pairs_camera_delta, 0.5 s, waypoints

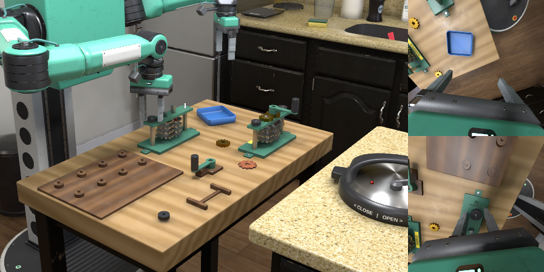R -147 -56 1626, -1 92 40, -98 -10 20, 38. L 70 -280 1898, -1 92 38, -31 -37 88, 110. Base. Camera 699, 1 -92 -40

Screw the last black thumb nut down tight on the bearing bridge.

R: position x=-1 y=-1 z=+0 rotation rx=-0.2 ry=-13.6 rz=-6.0 | L: position x=+0 y=+0 z=+0 | base forward=+0 left=+0 turn_left=+0.0
